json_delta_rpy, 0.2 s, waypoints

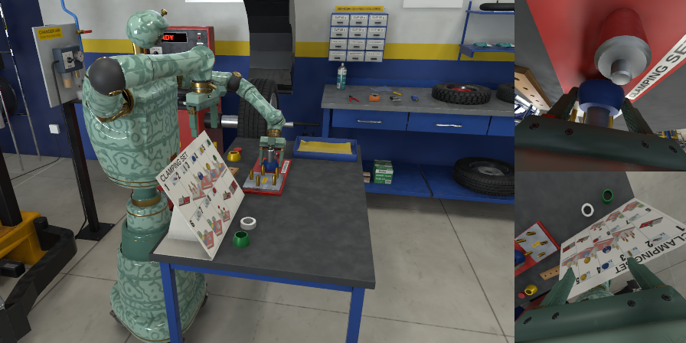R 380 -219 339, 0 0 -100, -26 -97 0, 95. L 508 216 42, 1 -58 -82, 100 1 0, 77. Base. Camera 817 -1325 723, -21 88 -41, 97 23 -1

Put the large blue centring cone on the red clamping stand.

{"right": {"position": {"x": -1.0, "y": -0.5, "z": 0.3}}, "left": {"position": {"x": -0.7, "y": 0.5, "z": 2.8}, "grip": 0.61}}
